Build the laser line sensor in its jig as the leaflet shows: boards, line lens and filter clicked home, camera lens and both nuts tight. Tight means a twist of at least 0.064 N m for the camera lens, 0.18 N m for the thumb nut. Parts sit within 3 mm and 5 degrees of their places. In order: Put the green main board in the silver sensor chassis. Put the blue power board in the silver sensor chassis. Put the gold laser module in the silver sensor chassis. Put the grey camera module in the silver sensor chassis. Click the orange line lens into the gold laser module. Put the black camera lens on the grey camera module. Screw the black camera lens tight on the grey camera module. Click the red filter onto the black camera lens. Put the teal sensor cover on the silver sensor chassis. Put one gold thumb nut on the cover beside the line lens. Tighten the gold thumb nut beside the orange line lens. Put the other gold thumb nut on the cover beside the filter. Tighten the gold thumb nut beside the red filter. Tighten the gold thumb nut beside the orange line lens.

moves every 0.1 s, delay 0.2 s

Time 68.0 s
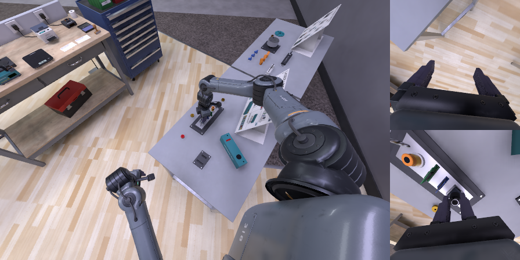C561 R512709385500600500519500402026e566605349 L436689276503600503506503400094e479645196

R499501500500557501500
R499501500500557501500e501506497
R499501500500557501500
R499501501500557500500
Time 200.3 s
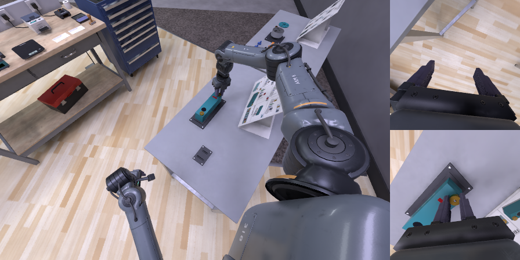C562 R536685411500600500595500533024e568582355 L434693275503600503505503400094e477648196

R500500500500536500500
R500500500500536500500
R499500500500535500500
R499500500500527500500
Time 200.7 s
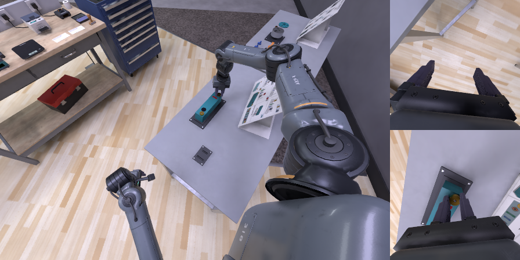C562 R535685411500600499600500491025e568583354 L434693275503600503505503400094e477648195

R499500500500514500500
hold
hold
R500500500500500500510
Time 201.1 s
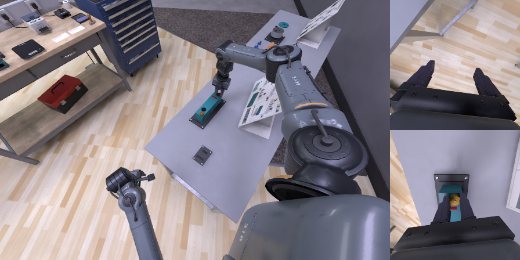C562 R535685411500600499589500455025e568584354 L434693275503600503505503400094e477648196

R500500500500500500507
hold
hold
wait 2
R500498500
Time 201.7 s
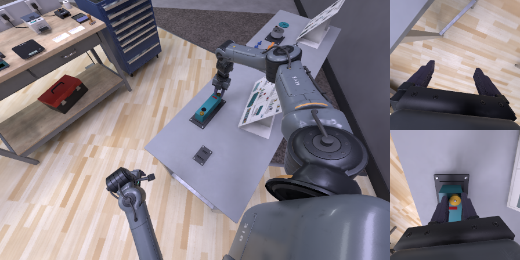C562 R535685411500600499589500454032e569584354 L434693275503600503505503400094e477648195

R500490500
R500480498500498500500
R502470489500488500500
R504463479500476500540
R505461470500469500540
